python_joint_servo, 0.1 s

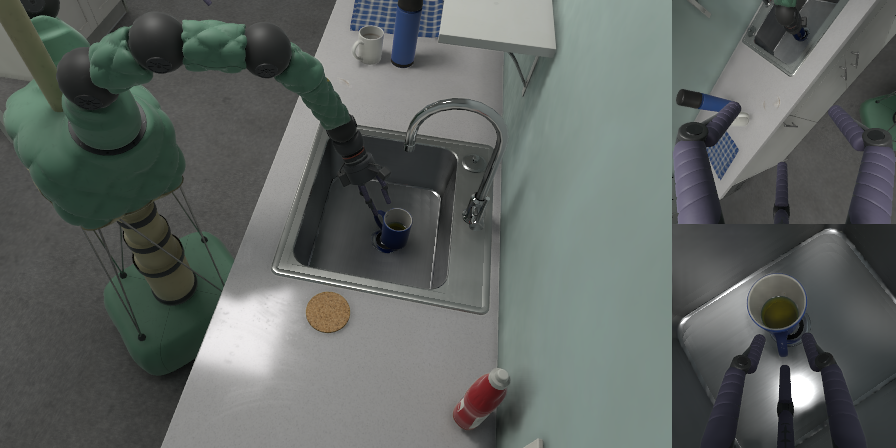R joints 30 50 29 69 -100 41 -73, 530 -528 107, 10 -56 -82, -79 -54 28, 49. L joints -4 -4 26 117 51 29 58, 456 34 490, 31 -67 -68, -95 -26 -18, 102. Torso joints 377. Camera -70 -1102 1162, 36 46 -81, 79 -61 1
right.servo_j([0.530, 0.866, 0.504, 1.213, -1.745, 0.720, -1.270])
right.gripper.move(0.049)
left.servo_j([-0.064, -0.074, 0.459, 2.048, 0.888, 0.501, 1.012])
left.gripper.move(0.102)
torso.move(0.377)

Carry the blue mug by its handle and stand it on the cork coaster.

right.servo_j([0.525, 0.876, 0.503, 1.208, -1.745, 0.725, -1.278])
left.servo_j([-0.064, -0.075, 0.460, 2.048, 0.889, 0.502, 1.011])
